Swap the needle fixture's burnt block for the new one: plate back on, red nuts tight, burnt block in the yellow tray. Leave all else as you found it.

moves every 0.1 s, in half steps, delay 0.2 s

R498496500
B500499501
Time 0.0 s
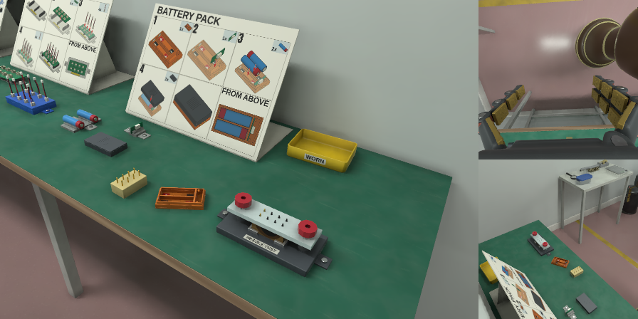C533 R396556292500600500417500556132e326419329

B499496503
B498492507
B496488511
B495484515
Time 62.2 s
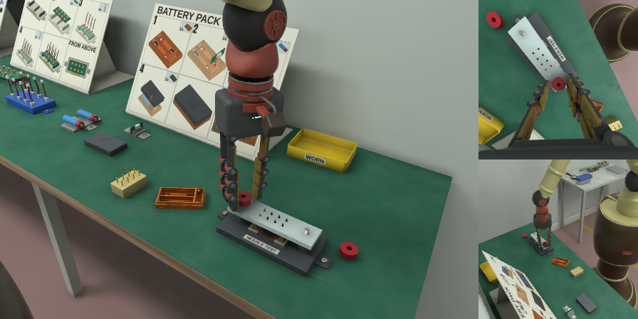C533 R508591373500600500402500478037e457440333

R498498498500614500500
R500498498500614500500
R500496498500614500500
R498496498500614500500
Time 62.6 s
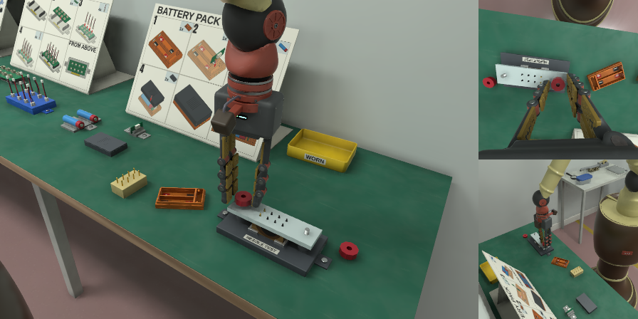C533 R508591373500600500418500558037e457440333

R498496498500614500500
R498496496500612500500
R500496496500612498500
R500496498500614498500
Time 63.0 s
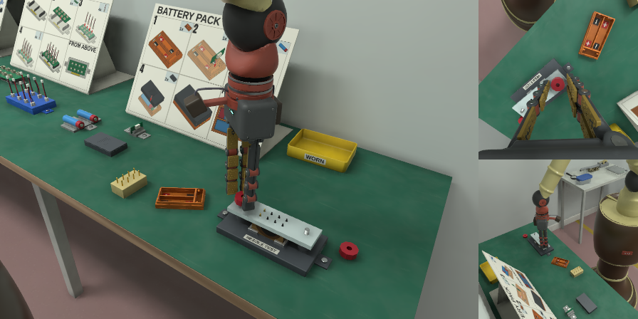C533 R508591373500600500488500599037e457440333

R498498498500614500500
R498498498502614500500
R498496498502614500500
R498496498500614500500
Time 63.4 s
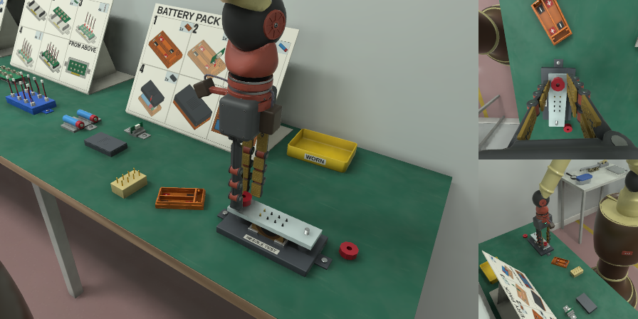C533 R508591373500600500566500575037e457440333

R500496498500612500500
R500498498500612500500
R498496498500614500487
R498496496500614500500
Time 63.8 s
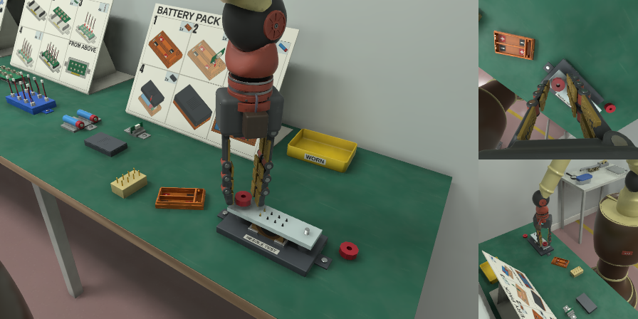C533 R508591373500600500600500502037e457440333

R498496496500606498500
R498496498500566498500
R498496498500514500500
R500496498500454500500
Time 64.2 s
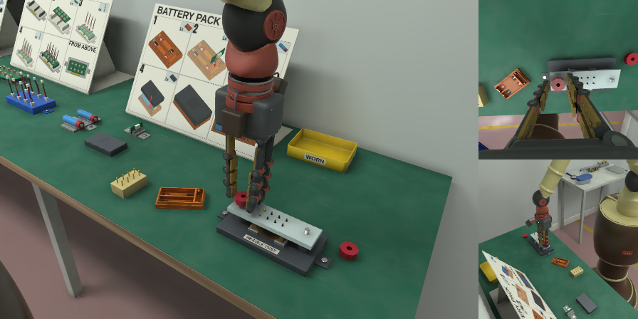C533 R508591373500600500578500437030e457440333

R500496498500410500500
R500496498500390500500
R500496498500386500495
R500496498500386500500
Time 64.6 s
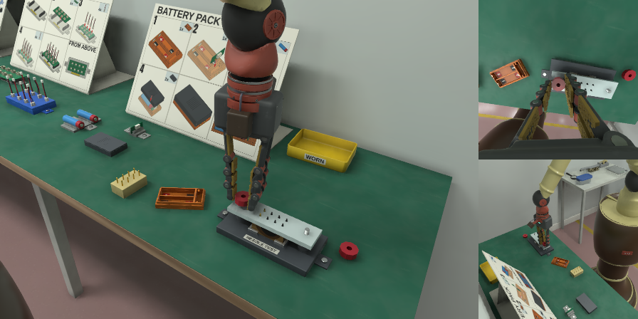C533 R508591373500600500599500485028e457440333

R500496498500388500500
R500496498500388500500
R500496498500386502500
R500496498500386502500
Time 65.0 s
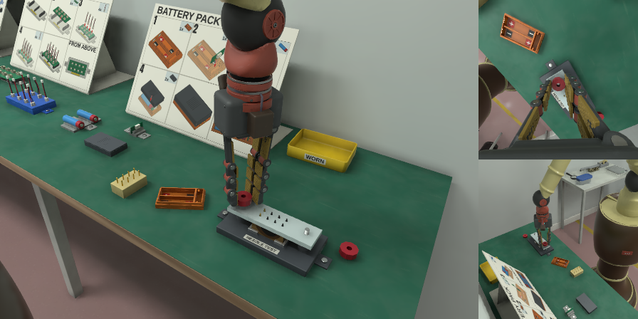C533 R508591373501600500578500563028e457440333

R500496498500388500500
R500496500500388500500
R500496500500386500500
R498496498500386500500
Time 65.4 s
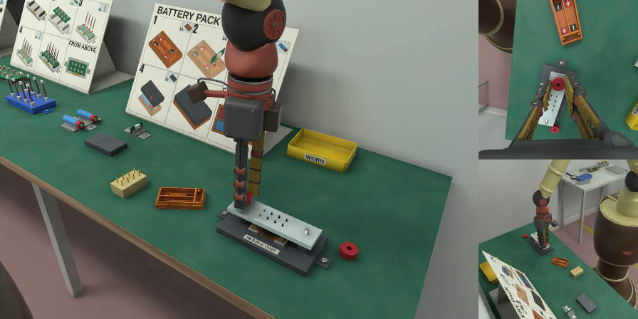C533 R508591373500600500506500600028e457440333

R498496498500388500500
R498496498500388500500
R498496498500386500500
R498496498500386500500
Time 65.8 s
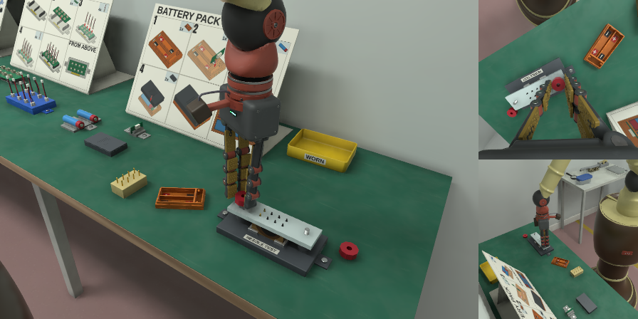C533 R508591373501600500431500572028e457440333

R498496498500388500500
R498496498500388500500
R498496498500386500500
R498496498500386500500
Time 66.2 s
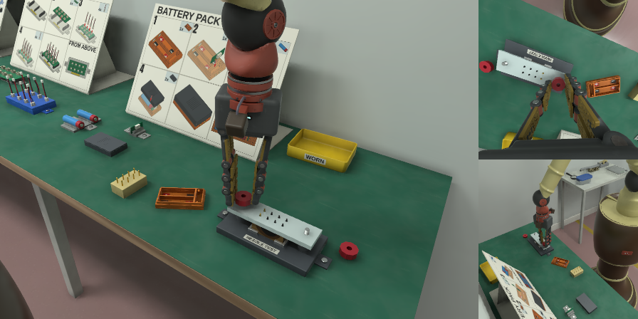C533 R508591373500600500400500497028e457439333

R498496498500388500500
R498496498500388500500
R498496498500386500500
R498496498500386500500
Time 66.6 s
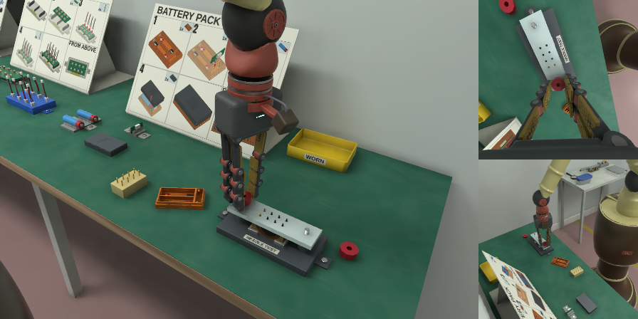C533 R508591373500600500435500424028e457439333

R500496498500388500500
R500496498500388500500
R500496498500394500510
R500496498500430500509
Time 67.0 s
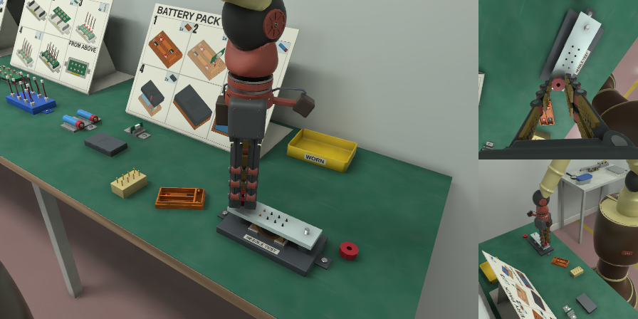C533 R508591373500600500512500401028e457440333

R500496498500472500500
R500496498500494500500
hold
hold
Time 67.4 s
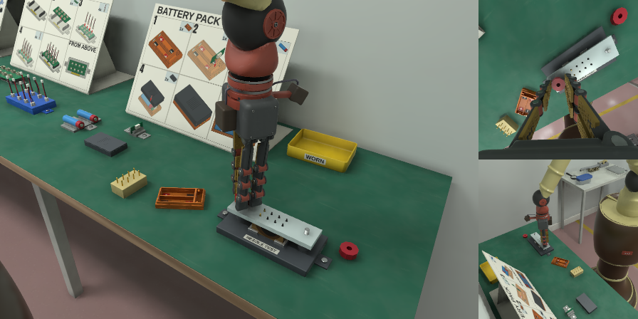C533 R508591373500600500542500409030e457440333

hold
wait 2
R498498498500546500500
R498498498500592500500
R498496498500612500500
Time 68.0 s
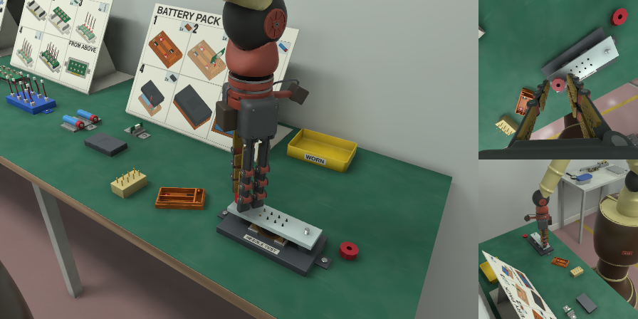C533 R508591373500600500539500408037e457440333

R498496498500612500500
R500496496500612498500
R500498496500612498500
R498496498500614500500
